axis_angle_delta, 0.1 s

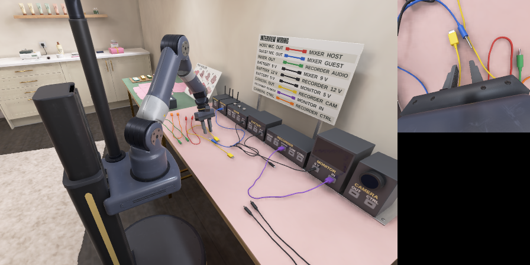R 449 206 851, 5 -33 -94, -99 -13 0, 29. Base. Camera -42 -670 1429, 38 77 -51, 89 -45 -1

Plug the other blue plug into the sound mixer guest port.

position: -1.1 -0.4 2.7; rotation: 0.14 0.00 0.99 5.7
